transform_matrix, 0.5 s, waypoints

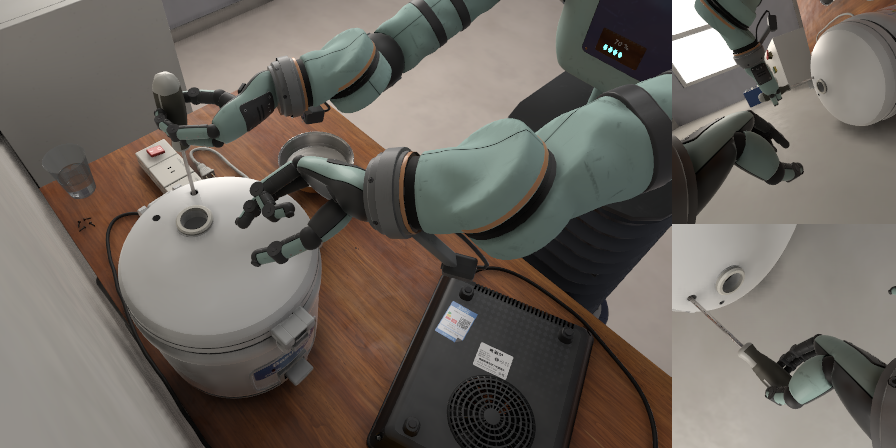R 682 -269 391, 51 -86 -6, 86 51 -3, 23, tips 12 21 104, 19 57 106, 5 56 105. L 723 -46 427, 85 -25 -47, 28 96 0, 15, tips 13 -20 104, 13 -59 105, 5 -37 62. Camera 834 185 778, -39 -45 -80, -76 65 1
right matrix: -0.060 0.857 0.511 0.682 0.033 0.514 -0.857 -0.269 -0.998 -0.034 -0.059 0.391; gripper: 0.023; thumb: 0.012 0.021 0.104; index: 0.019 0.057 0.106; middle: 0.005 0.056 0.105
left matrix: -0.449 0.282 0.848 0.723 0.131 0.959 -0.250 -0.046 -0.884 -0.001 -0.468 0.427; gripper: 0.015; thumb: 0.013 -0.020 0.104; index: 0.013 -0.059 0.105; middle: 0.005 -0.037 0.062

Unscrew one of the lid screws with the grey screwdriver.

right matrix: -0.089 0.607 0.789 0.686 -0.002 0.792 -0.610 -0.270 -0.996 -0.056 -0.070 0.388; gripper: 0.009; thumb: 0.015 0.040 0.099; index: 0.019 0.047 0.102; middle: 0.005 0.048 0.102
left matrix: -0.447 0.281 0.849 0.723 0.129 0.960 -0.249 -0.046 -0.885 -0.002 -0.466 0.427; gripper: 0.016; thumb: 0.013 -0.019 0.105; index: 0.012 -0.059 0.105; middle: 0.005 -0.036 0.062
